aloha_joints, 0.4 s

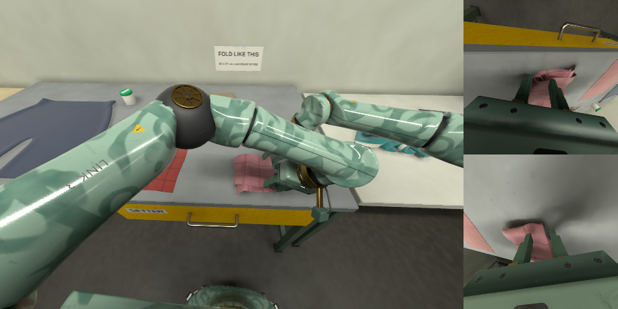R joints 99 35 -97 90 -93 75 26, 538 -92 870, -8 44 -90, 1 -90 -44, 34. L joints 107 -23 -109 73 132 -123 135, 428 -93 871, 23 43 -87, -1 90 44, 34. Torso joints 244. Base. Head 6 49. Camera 185 7 1275, 66 7 -75, 10 -100 0
[1.872, -0.405, -1.897, 1.281, 2.300, -2.138, 2.358, 0.31, 1.721, 0.615, -1.690, 1.563, -1.623, 1.309, 0.448, 0.31, 0.244, 0.000, 0.000, 0.000, 0.098, 0.849]

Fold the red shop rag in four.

[1.832, -0.377, -1.779, 1.293, 2.242, -2.182, 2.394, 0.31, 1.804, 0.618, -1.735, 1.578, -1.662, 1.403, 0.456, 0.31, 0.244, 0.000, 0.000, 0.000, 0.099, 0.849]
